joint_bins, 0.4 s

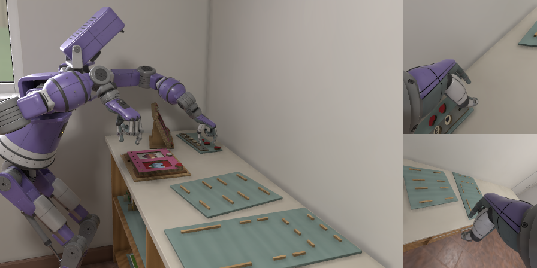R joints 126 94 -73 135 74 -88 59, 401 -360 252, 0 0 -100, 94 -34 0, 27, tips 15 18 125, 15 76 126, 6 43 74, -10 40 66. L joints 122 40 -107 85 57 -58 72, 655 203 77, 0 0 -100, -98 -20 0, 26, tips 15 -18 124, 15 -75 126, 6 -44 74, -10 -41 66. Torso joints 384. Base. Camera 670 -1621 661, -2 96 -29, 100 4 4

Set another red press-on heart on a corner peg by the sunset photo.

128 128 128 128 128 128 128 73 128 128 128 128 128 128 128 128 128 128 128 128 120 139 138 79 189 173 2 69 128 128 128 128 128 128 128 128 128 128 128 128 128 128 128 128
